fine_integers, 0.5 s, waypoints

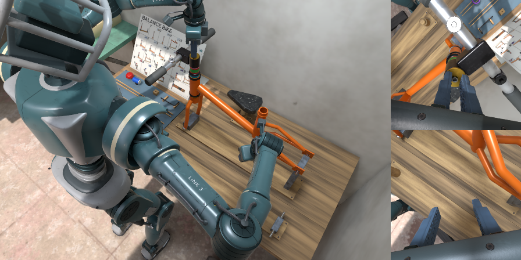R 317 -426 259, 26 26 -93, 71 -70 0, 54. L 456 -87 458, 0 1 -100, 85 53 0, 15. Base. Camera -185 -549 1106, 47 33 -82, 58 -81 0
31709,-42573,25915,-27216,-11426,-5190,5351,45648,-8667,45791,-15140,-27459,-48,1463,0,0,0

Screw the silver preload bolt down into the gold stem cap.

31711,-42574,25916,-27217,-11427,-5191,5351,45660,-8661,45790,-2683,-31281,-130,1463,4,-8,-3
